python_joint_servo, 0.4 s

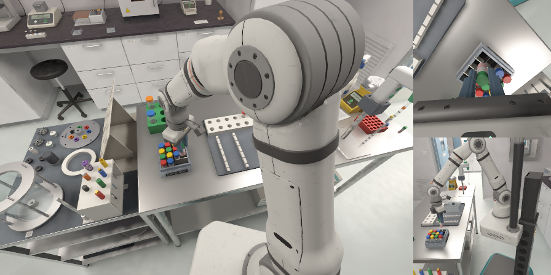R joints -48 21 114 0 45 -25, 373 345 147, 0 -1 -100, -95 30 0, 21. Torso joints 554. Base. Head 13 51. Camera -2 168 699, 61 14 -78, 23 -97 0
arm.servo_j([-0.835, 0.364, 1.991, -0.007, 0.790, -0.428])
arm.gripper.move(0.021)
torso.move(0.554)
base.move(0.000, 0.000, 0.000)
head.move(0.227, 0.890)

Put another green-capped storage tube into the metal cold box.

arm.servo_j([-0.887, 0.365, 1.984, -0.005, 0.794, -0.387])
arm.gripper.move(0.016)
